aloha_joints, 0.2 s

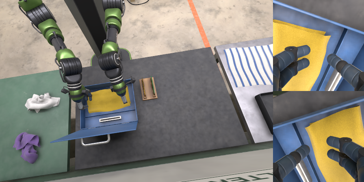R joints -26 17 77 -32 -57 -132, 623 -25 94, 14 0 -99, -97 22 -13, 26, tips 0 -22 146, 12 21 146, -12 21 147. L joints -8 10 86 -18 -52 -153, 625 175 91, 13 0 -99, 97 22 13, 27, tips 0 22 145, 12 -21 146, -12 -21 146. Torso joints 766. Base. Camera 887 264 835, -36 -2 -93, 15 99 -7
[-0.138, 0.179, 1.498, -0.315, -0.899, -2.672, 0.21, 0.000, 0.022, 0.145, 0.012, -0.021, 0.146, -0.012, -0.021, 0.146, -0.446, 0.292, 1.351, -0.553, -0.992, -2.312, 0.21, 0.000, -0.022, 0.146, 0.012, 0.021, 0.146, -0.012, 0.021, 0.147, 0.766, 0.000, 0.000, 0.000]

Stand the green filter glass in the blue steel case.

[-0.101, 0.184, 1.600, -0.368, -1.104, -2.555, 0.21, 0.000, 0.022, 0.145, 0.012, -0.022, 0.147, -0.012, -0.021, 0.147, -0.425, 0.202, 1.576, -0.515, -1.110, -2.389, 0.21, 0.000, -0.022, 0.146, 0.012, 0.021, 0.147, -0.012, 0.021, 0.147, 0.766, 0.000, 0.000, 0.000]
